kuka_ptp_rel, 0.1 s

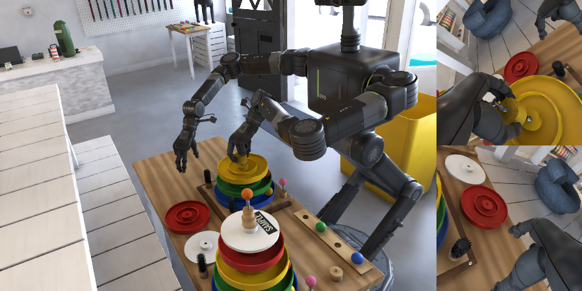R joints 88 54 -105 85 94 -34 -9, 561 -274 131, 0 0 -100, 81 59 0, 96, tips 15 -11 123, 24 105 125, 6 105 126, -10 40 66, -21 39 60. L joints 80 0 -89 102 41 -102 101, 410 -102 194, 0 0 -100, -100 -9 0, 36, tips 14 -22 124, 24 -72 125, 6 -73 125, -10 -42 56, -22 -42 51. Torso joints 290. Base. Camera 890 880 845, -33 -81 -48, -90 42 -10

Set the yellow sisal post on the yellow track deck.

R: PTP_REL {A1 -0.02, A2 0.00, A3 0.01, A4 -0.03, A5 0.04, A6 0.00, A7 -0.06}
L: GRIP(20.5)
